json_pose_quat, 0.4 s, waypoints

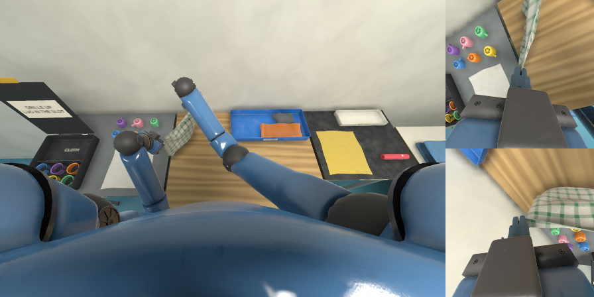R 634 138 1039, 43 0 -90, -78 50 -37, 2. L 426 288 1036, 49 0 -87, -51 -81 -29, 2. Base. Head 0 63. Camera 94 0 1627, 45 0 -89, 0 -100 0
{"right": {"position": [0.634, 0.138, 1.039], "rotation": [0.190, -0.488, 0.845, -0.107], "gripper": 0.002}, "left": {"position": [0.426, 0.288, 1.036], "rotation": [0.079, -0.921, 0.296, -0.242], "gripper": 0.002}, "base": [0.000, 0.000, 0.000], "head": [-0.001, 1.099]}

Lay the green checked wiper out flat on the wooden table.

{"right": {"position": [0.559, 0.035, 0.938], "rotation": [0.120, -0.498, 0.858, -0.043], "gripper": 0.000}, "left": {"position": [0.350, 0.183, 0.936], "rotation": [0.093, -0.934, 0.299, -0.174], "gripper": 0.000}, "head": [-0.004, 1.097]}
